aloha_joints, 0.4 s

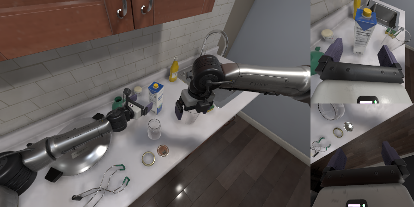R joints 112 50 -100 117 -75 90 -115, 448 -220 307, 0 0 -100, 0 -100 0, 94. L joints 78 24 -94 94 8 -23 75, 632 -58 204, 64 -72 -26, -75 -66 0, 94. Torso joints 515. Base. Head -15 50. Camera 234 -20 666, 62 -17 -77, -26 -97 0
[1.354, 0.423, -1.637, 1.633, 0.135, -0.395, 1.303, 1.00, 1.953, 0.880, -1.745, 2.042, -1.301, 1.572, -1.999, 1.00, 0.515, 0.000, 0.000, 0.000, -0.265, 0.877]

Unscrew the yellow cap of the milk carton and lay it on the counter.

[1.331, 0.302, -1.629, 1.460, 0.136, -0.346, 1.287, 1.00, 1.953, 0.860, -1.751, 2.022, -1.300, 1.566, -1.840, 0.98, 0.515, 0.000, 0.000, 0.000, -0.265, 0.877]
